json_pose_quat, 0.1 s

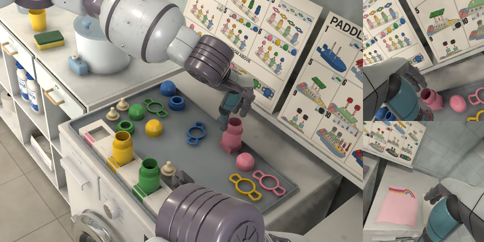R 770 -378 304, 1 0 -100, 100 0 1, 119, tips 21 -14 152, 30 130 154, 6 130 154. L 933 172 141, 0 0 -100, -77 -64 0, 56, tips 21 -20 153, 33 -96 154, 9 -96 154. Camera 531 -653 912, 23 71 -66, 96 -26 6
{"right": {"position": [0.770, -0.378, 0.304], "rotation": [0.002, 0.707, 0.707, 0.002], "gripper": 0.119, "thumb": [0.021, -0.014, 0.152], "index": [0.030, 0.130, 0.154], "middle": [0.006, 0.130, 0.154]}, "left": {"position": [0.933, 0.172, 0.141], "rotation": [0.001, -0.905, 0.426, 0.000], "gripper": 0.056, "thumb": [0.021, -0.020, 0.153], "index": [0.033, -0.096, 0.154], "middle": [0.009, -0.096, 0.154]}}

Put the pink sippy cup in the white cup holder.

{"right": {"middle": [0.006, 0.130, 0.155]}, "left": {"position": [0.954, 0.193, 0.128], "rotation": [0.003, -0.905, 0.425, -0.006], "middle": [0.009, -0.097, 0.154]}}
